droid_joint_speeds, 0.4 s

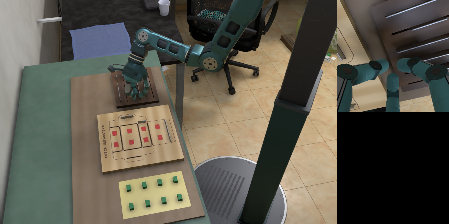R joints -8 13 90 39 -89 111, 458 122 69, 0 1 -100, -16 -99 -1, 15, tips 0 -16 152, 14 8 153, -13 8 153. Torso joints 766. Base. Camera -134 980 1016, 33 -62 -71, -89 -46 0

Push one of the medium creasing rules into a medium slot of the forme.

[0.20, -0.14, 0.16, -0.14, 0.26, 0.41, 0.90, 0.000, 0.000, 0.000, 0.000, 0.000, 0.000, 0.000, 0.000, 0.000, 0.000, 0.000, 0.000, 0.000]
